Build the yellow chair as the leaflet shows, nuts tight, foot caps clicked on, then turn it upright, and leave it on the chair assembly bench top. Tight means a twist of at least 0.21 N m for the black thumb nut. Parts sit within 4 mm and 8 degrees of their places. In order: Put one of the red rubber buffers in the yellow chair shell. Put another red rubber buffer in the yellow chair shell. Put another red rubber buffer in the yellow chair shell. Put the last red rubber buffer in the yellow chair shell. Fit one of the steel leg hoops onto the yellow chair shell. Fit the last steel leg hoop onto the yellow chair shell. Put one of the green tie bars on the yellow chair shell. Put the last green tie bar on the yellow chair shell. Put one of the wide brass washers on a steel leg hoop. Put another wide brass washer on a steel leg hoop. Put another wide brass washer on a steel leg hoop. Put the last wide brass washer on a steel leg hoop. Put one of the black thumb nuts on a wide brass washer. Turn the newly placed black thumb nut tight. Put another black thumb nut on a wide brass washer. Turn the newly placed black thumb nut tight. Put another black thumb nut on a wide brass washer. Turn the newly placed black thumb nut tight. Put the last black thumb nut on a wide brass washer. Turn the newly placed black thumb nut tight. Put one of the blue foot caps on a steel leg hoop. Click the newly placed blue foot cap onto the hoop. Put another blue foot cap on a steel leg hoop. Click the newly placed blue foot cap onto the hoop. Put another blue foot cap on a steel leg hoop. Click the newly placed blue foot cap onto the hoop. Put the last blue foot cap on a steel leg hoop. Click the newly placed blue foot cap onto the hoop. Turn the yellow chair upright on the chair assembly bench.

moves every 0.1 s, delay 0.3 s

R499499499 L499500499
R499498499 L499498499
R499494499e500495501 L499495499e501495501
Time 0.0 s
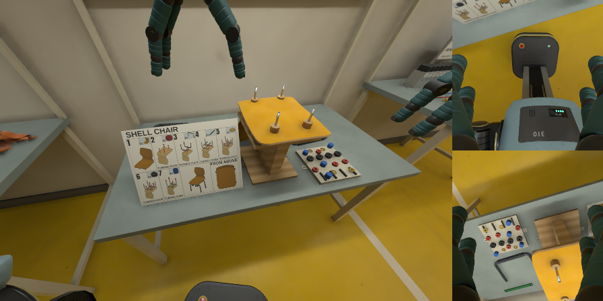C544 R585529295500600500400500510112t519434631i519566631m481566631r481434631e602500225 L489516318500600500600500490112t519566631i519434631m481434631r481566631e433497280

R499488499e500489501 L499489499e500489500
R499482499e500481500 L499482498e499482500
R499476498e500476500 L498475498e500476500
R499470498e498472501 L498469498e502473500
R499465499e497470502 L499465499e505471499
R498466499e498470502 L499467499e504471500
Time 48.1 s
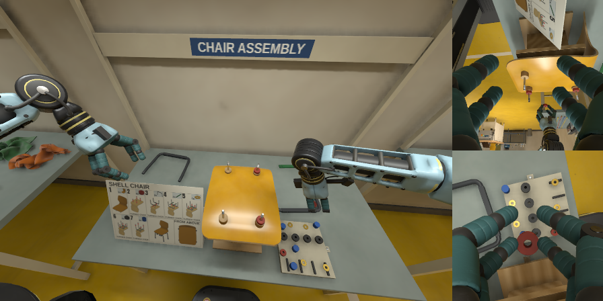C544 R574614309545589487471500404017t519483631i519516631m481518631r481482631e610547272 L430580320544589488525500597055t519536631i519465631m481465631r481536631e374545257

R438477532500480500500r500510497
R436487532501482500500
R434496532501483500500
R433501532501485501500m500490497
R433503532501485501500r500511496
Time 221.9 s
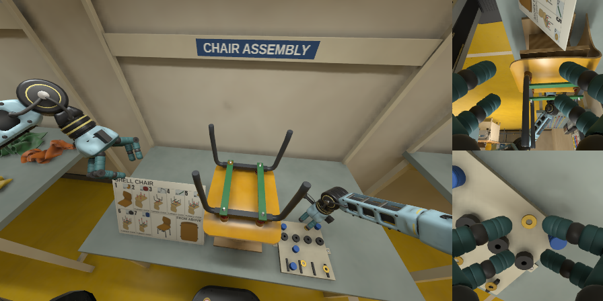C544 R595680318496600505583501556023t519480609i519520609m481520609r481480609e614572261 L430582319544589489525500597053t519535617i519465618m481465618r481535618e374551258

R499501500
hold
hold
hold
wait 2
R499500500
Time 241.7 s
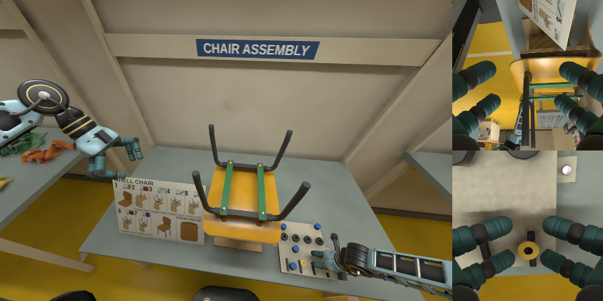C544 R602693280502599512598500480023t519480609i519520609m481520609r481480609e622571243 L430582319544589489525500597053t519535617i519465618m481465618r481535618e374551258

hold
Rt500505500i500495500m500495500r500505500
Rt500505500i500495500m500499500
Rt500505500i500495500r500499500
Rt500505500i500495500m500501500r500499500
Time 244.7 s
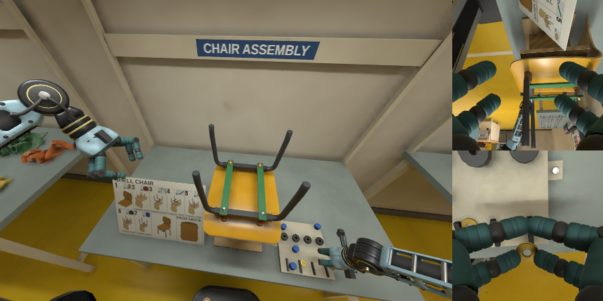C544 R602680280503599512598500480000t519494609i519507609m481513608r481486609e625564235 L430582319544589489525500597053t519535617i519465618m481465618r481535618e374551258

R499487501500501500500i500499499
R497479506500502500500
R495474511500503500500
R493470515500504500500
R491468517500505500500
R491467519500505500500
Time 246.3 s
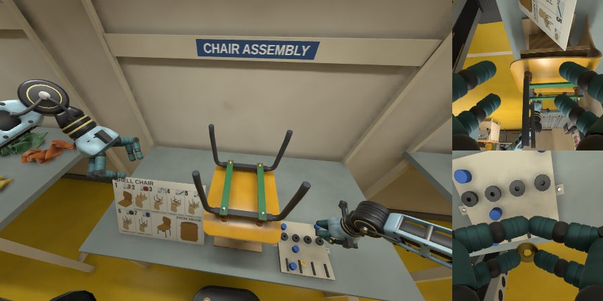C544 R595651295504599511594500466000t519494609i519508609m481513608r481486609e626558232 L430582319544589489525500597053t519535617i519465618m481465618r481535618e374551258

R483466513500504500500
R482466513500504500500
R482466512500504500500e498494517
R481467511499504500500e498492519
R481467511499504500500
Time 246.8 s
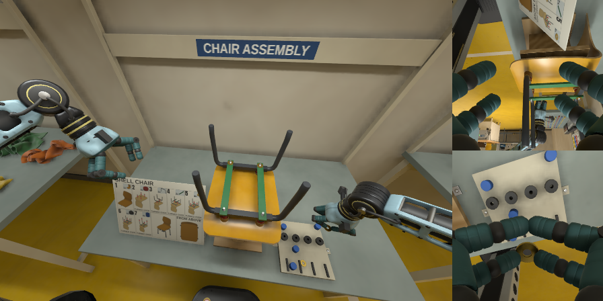C544 R589638301505599511592500460000t519494609i519508609m481513608r481486609e626557235 L430582319544589489525500597053t519535617i519465618m481465618r481535618e374551258

R481467511500504500500
R481467511500504500500i500498499
R481467511500504500500
R481467511500504501500
R480467511500504501500
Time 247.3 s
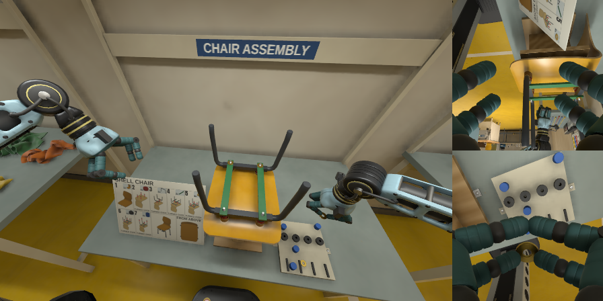C544 R582625306505599510589500455000t519494609i519508609m481513608r481486609e625554241 L430582319544589489525500597053t519535617i519465618m481465618r481535618e374551258

R479468511500504501500
R476469511500505500500
R474471511500505500500
R472474510500505500500
R469477509499505500500
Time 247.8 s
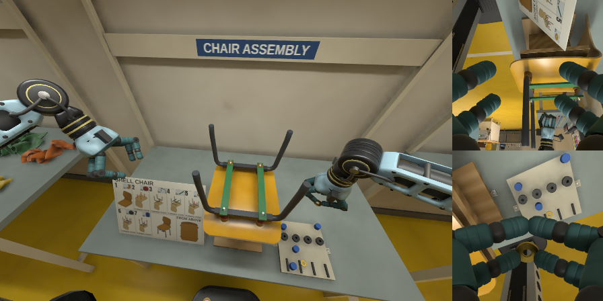C544 R574612311505599510587500450000t519494609i519507609m481513608r481486609e623551249 L430582319544589489525500597053t519535617i519465618m481465618r481535618e374551258

R467480509500505500500
R465483508500505500500e481490531
R464487507500505501500e479490530
R462490506500505501500e477490530
R462494505500505501500
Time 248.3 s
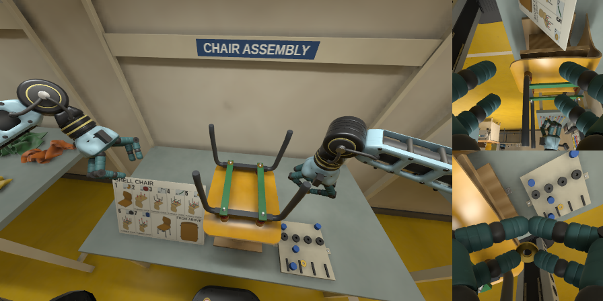C544 R564602315506599509583500445000t519494609i519507609m481513608r481486609e618548261 L430582319544589489525500597053t519535617i519465618m481465618r481535618e374551258

R461496505500504500500t500500499
R461498504500504500500
R461499504500504500500
R461500504500505501500i500499499
R461500503501505501500
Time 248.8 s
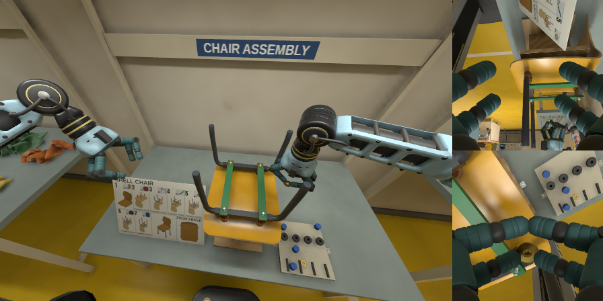C544 R548598318507599508579500439000t519494609i519507609m481513608r481486609e609544273 L430582319544589489525500597053t519535617i519465618m481465618r481535618e374551258

R461501502501505501500t500501500
R461503500501505501500
R462506496500504501500
R463510492500504501500t500502499i500498499
R466513488500505501500
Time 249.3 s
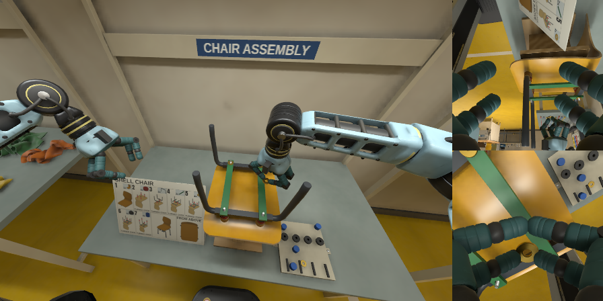C544 R532598320507599507575499434000t519494608i519507608m481513608r481486609e597544283 L430582319544589489525500597053t519535617i519465618m481465618r481535618e374551258

R469517484500505501500
R473518482500504500500
R477519481500504500500
R481517482
R486515484500502501500t500501499
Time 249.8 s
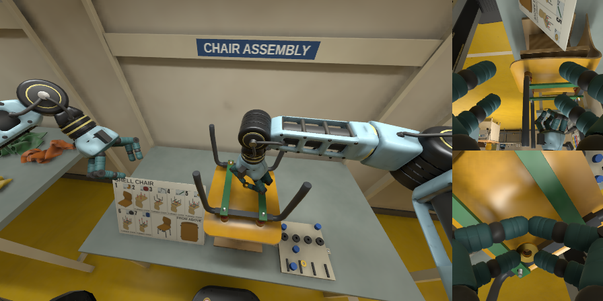C544 R518602318507600507570499429000t519494609i519507608m481513608r481486609e586545289 L431582319544589489525500597053t519535617i519465618m481465618r481535618e374551258

R492509489
hold
Ri500499499
hold
hold
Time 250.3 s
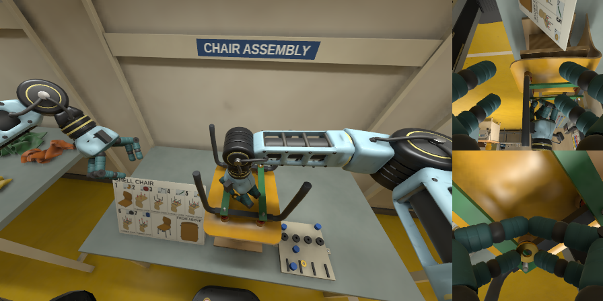C544 R510609312508600506568499426000t519494609i519507608m481513608r481486609e581548292 L431582319544589489525500597053t519535617i519465618m481465618r481535618e375551258

hold
R501500499
hold
R502500498
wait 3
R494500494501501499500
R486500488502501498500i500498499e482496505
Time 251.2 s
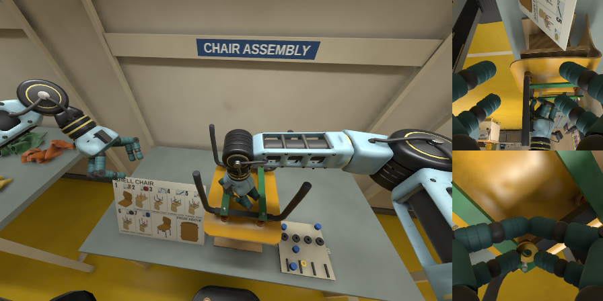C544 R510609311507600506568500426000t519494608i519507608m481513608r481486609e581548292 L431582319544589489525500597053t519535617i519465618m481465618r481535618e374551258

R480501483503500497500e477493506
R478502482503500497500e476494506
R483503485e479499505
R490504490
R496505494
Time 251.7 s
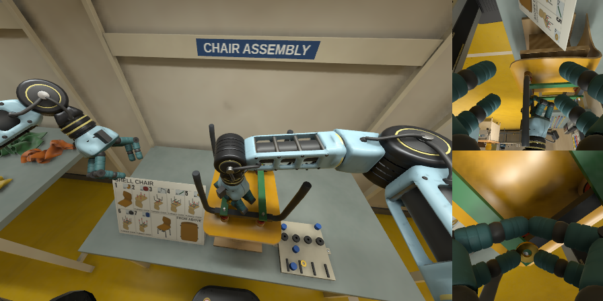C544 R506609309509599508567500426000t519494608i519507608m481513609r481486609e577547293 L430582319544589488525500597053t519535617i519465618m481465618r481535618e374551258

R500506497
R500506498
R501506499
R500507499
R501507499
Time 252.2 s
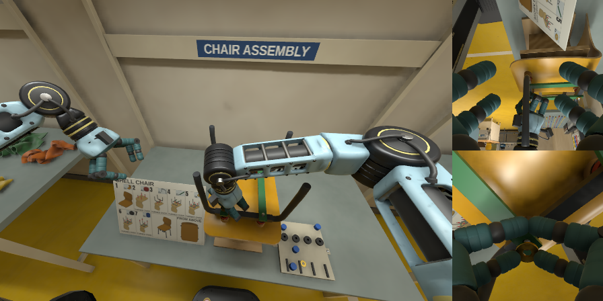C544 R502612305511599509567500426000t519494608i519507608m481513609r481486609e572548294 L431583319544589489525500597053t519535617i519465618m481465618r481535618e374551258

R501508499
R501507499
R501505499
hold
hold
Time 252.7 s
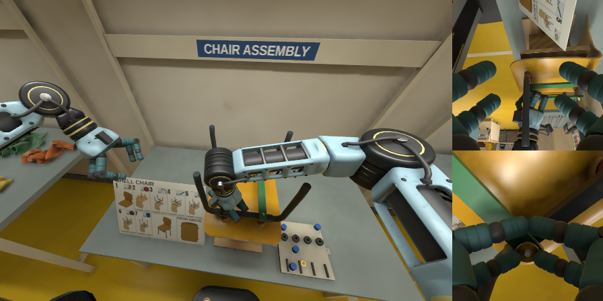C544 R502615305511599509567500426000t519494608i519507608m481513609r481486609e572549295 L431583319544589489525500597053t519535617i519465618m481465618r481535618e374551258

Ri500499499
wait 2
Rt500499500i500500499m500499499r500502499
Rt500494501i500505501m500501500r500499500
Rt500489501i500510501m500504500r500497500
Rt500489501i500511501m500505501r500496501
hold
Ri500503500r500498500
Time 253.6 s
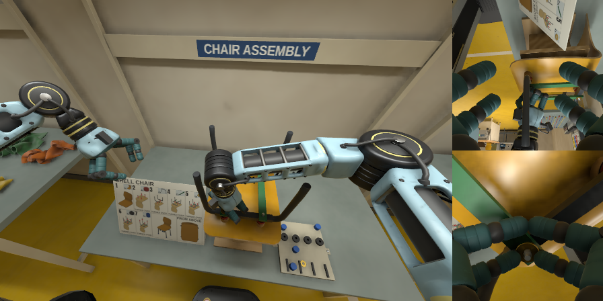C544 R502616305511599509567500426000t519492609i519509608m481514608r481486609e571550295 L431583319544589489525500597053t519535617i519465618m481465618r481535618e374551258

Rt500499499m500501500
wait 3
R501489499
R503478500t500501500i500499500m500499500r500501500
R510467509501501500500t500502499i500497498m500497498r500503498
R519462521501503500500t500504500i500495500m500495500r500505500
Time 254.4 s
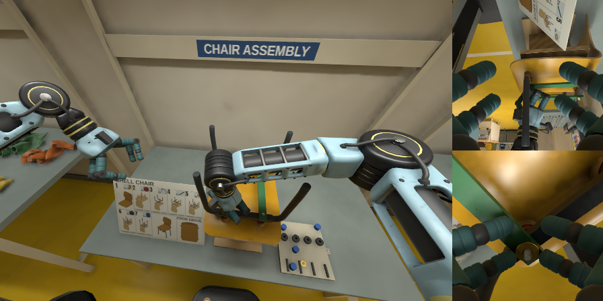C544 R502616305511599509567500426021t519481609i519519609m481518609r481482609e571550295 L431583319544589489525500597053t519535617i519465618m481465618r481535618e374551258

R531465534500505499500t500504500i500495500m500495500
R543470542500507499500t500504501i500496501m500496501r500504501
R554478540500508499500t500504500i500495500m500495500r500505500
R563484532501510499500t500505500i500495500m500495500r500505500
R569490518501511499500t500505500i500495500m500495500r500505500
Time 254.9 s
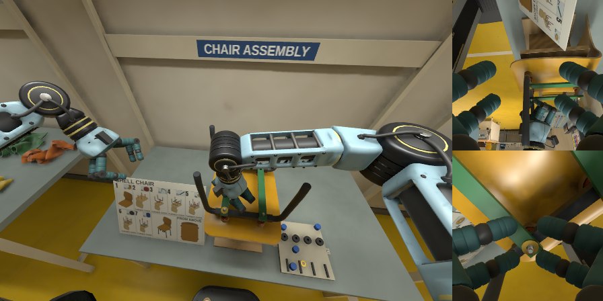C544 R506605311511599510565500424013t519485609i519515609m481514609r481485609e576545293 L431583319544589489525500597053t519535617i519465618m481465618r481535618e375551258

R574494506501511499500t500505500i500495500m500495500r500505500
R576497497501511499500t500505500i500495500m500495500r500505500
R576500493501511499500t500501499i500499499m500499499r500501499
R575505490500512498500t500502498i500496497m500496497r500504497
R573512487500513498500t500502499i500497498m500497498r500503498
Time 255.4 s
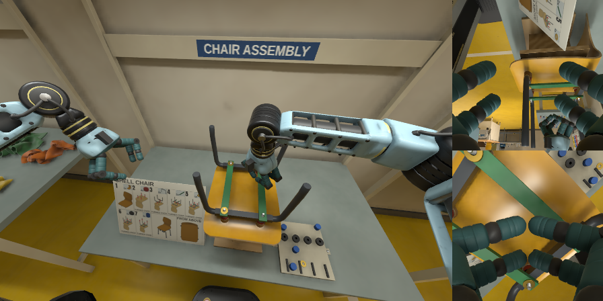C544 R530599322513599508555500417000t519492609i519508609m481508609r481492609e593543286 L431583319544589489525500597053t519535617i519465618m481465618r481535618e374551257

R567523481500514498500
R559535475500514498500e534513456
R547546469500514498500e527516461
R536555465500514498500e520517466
R526560463500513499500
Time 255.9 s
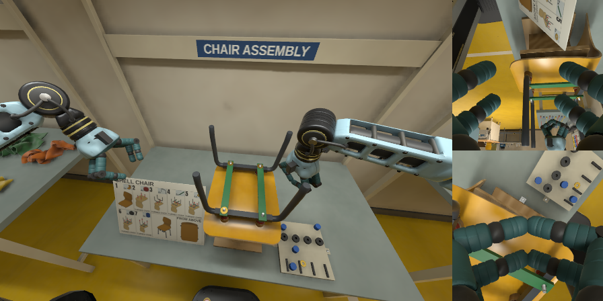C544 R559602319515599507541501409000t519494609i519506609m481506609r481494609e612546269 L430583319544589489525500597053t519535617i519465618m481465618r481535618e374551257

R521563463500513499500t500501499
R518563463500512499500
R517563463500512499500i500498498m500498498r500502498
R517563462500512499500t500501499
R517563462500512499500
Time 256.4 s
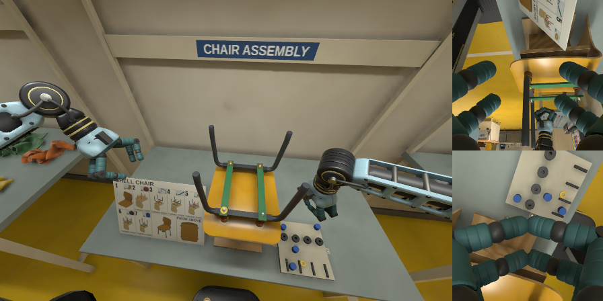C544 R573620308517598505525500403000t519494609i519506609m481506609r481494609e621553255 L430583319544589489525500597053t519535617i519465618m481465618r481535618e374551258

R518563462500513499500r500502499
R518564463500512499500e500515493
R516565466500512499500e498516499
R514566470501511499500t500500499e494520506
R511567476501510500500e490524512
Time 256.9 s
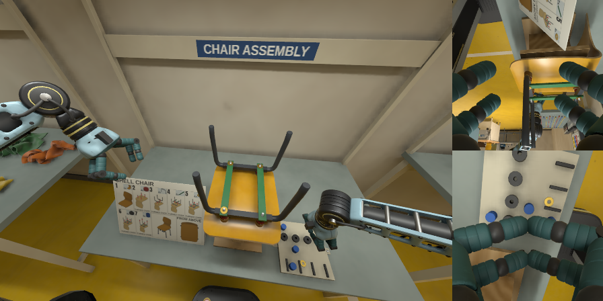C544 R580648292519598501506500400000t519494609i519506609m481506609r481493609e623561248 L430583319544589489525500597053t519535617i519465618m481465618r481535618e374551258

R507566483501508500500m500499499r500501499
R504557490500506500500
R501544495500505500500
R500527498
Rt500501500
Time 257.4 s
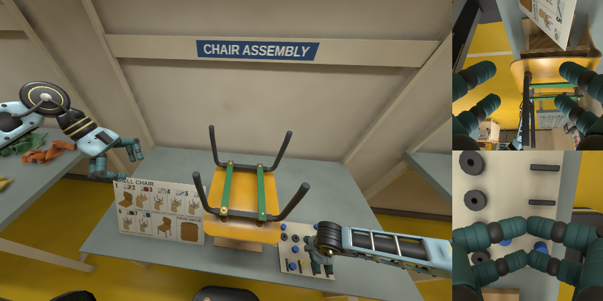C544 R585675281521598498491500400000t519493608i519506608m481506609r481493609e620569250 L430583319544589489525500597053t519535617i519465618m481465618r481535618e374551258

R500504499501500500500m500498499
Rr500502499
hold
hold
R501507500
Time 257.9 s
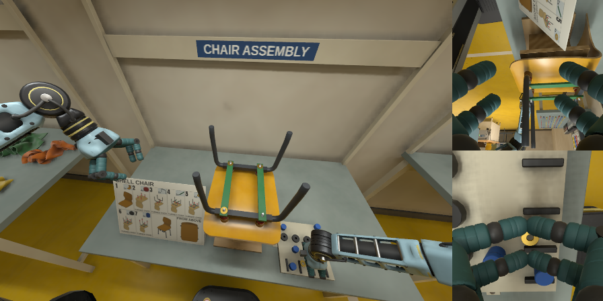C544 R586687280521598497486499401000t519493609i519506608m481507609r481493609e617575254 L430584319544589489525500597053t519535617i519465618m481465618r481535618e374551258

R501514500
R501520500i500498499
R500521499
R500519499
R501516499
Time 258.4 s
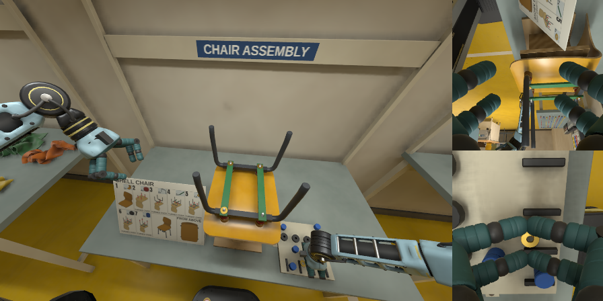C544 R586688280521598497487500401000t519493609i519506608m481506609r481493609e616576255 L430584319544589489525500597053t519535617i519465618m481465618r481535618e374551258

R504510499
R509505499
R512501499
R514501499
Rr500501499
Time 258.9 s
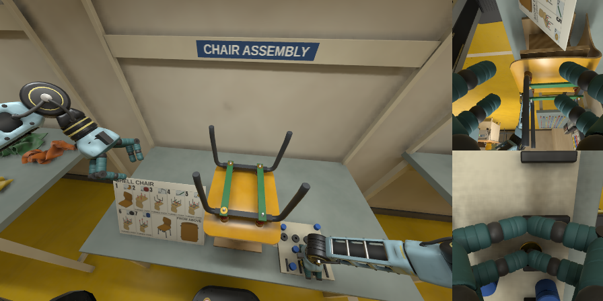C544 R586696280521598497487500401000t519493609i519506609m481506609r481493609e613581257 L430584319544589489525500597053t519535617i519465618m481465618r481535618e374551258

R507500499
R503500499
Rm500499499
hold
hold
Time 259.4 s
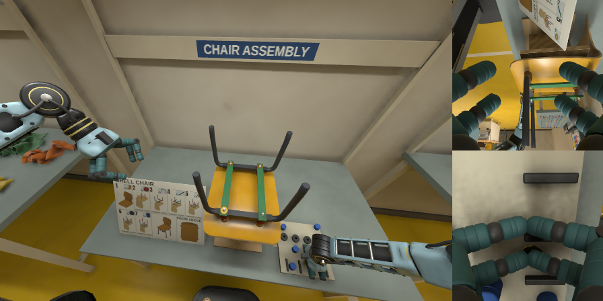C544 R590696280520598497487500401000t519493609i519506609m481506609r481494608e614580255 L430584319544589489525500597053t519535617i519465618m481465618r481535618e374551258

hold
hold
R500501500
hold
hold
Rt500502499
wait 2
R500491499t500501500i500499499m500499499r500500501
R499483499500500501500t500497500i500502500m500503500r500496501e507489497
R499478498501498505500t500488500i500512500m500513500r500487501e512482492
R497480497501497509500t500487500i500514500m500514500r500486500e513482488
R498487496501497508500i500511500r500489500
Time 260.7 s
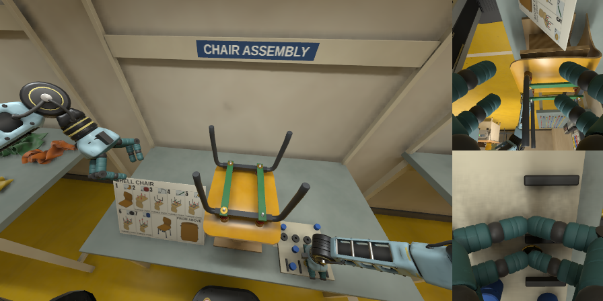C544 R590696280520598497487500401000t519493609i519506609m481507608r481493608e614579255 L430584319544589489525500597053t519535617i519465618m481465618r481535618e374551258

Rm500505500r500495500
hold
hold
hold
R500505500m500499500r500501500
